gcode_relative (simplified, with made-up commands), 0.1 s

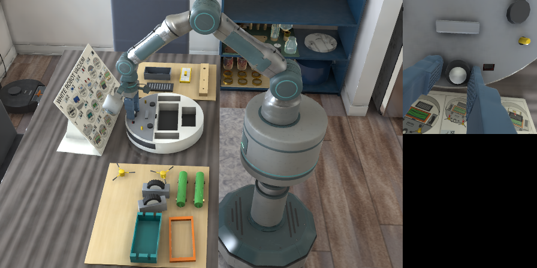R 638 -21 840, 1 9 -100, 23 97 9, 40. Base. Camera 337 1475 2103, 0 -74 -67, -100 -2 2

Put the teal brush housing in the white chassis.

G91 G1 X-0.6 Y1.2 Z10.8
